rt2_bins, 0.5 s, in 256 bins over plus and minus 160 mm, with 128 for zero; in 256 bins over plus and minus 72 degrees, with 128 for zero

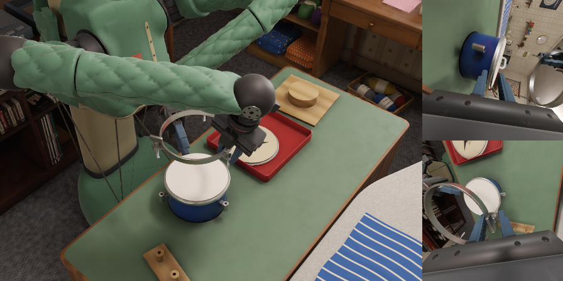R 753 -332 1113, -26 1 -97, 96 -4 -26, 28. L 566 -268 957, 82 -52 -23, 19 -12 97, 24. Base. Camera 1177 -961 1926, -42 56 -71, 79 61 1

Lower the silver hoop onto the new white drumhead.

0 128 128 128 128 128 128 254 117 135 130 128 129 128 198 128 128 128
